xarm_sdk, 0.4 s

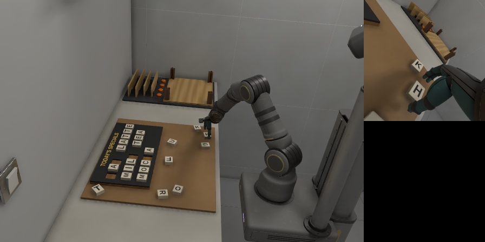R 312 -434 45, 0 0 -100, 20 -98 0, 65, tips 13 1 105, 18 78 105, 3 78 105. Base. Camera 389 966 939, 3 -86 -52, -99 -8 6
arm.set_servo_cartesian([312.4, -433.7, 45.1, 179.9, 0.0, 11.5])
arm.set_gripper_position(680)
arm.move_thumb(13.0, 0.5, 104.6)
arm.move_index(18.2, 77.7, 105.3)
arm.move_middle(3.3, 77.5, 105.2)
base.move(0.0, 0.0, 0.0)

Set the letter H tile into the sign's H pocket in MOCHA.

arm.set_servo_cartesian([312.0, -433.0, 29.3, 179.9, 0.0, 11.5])
arm.set_gripper_position(405)
arm.move_thumb(13.1, 14.3, 104.6)
arm.move_index(18.1, 62.7, 105.3)
arm.move_middle(3.3, 62.7, 105.3)
base.move(0.0, 0.2, 0.0)
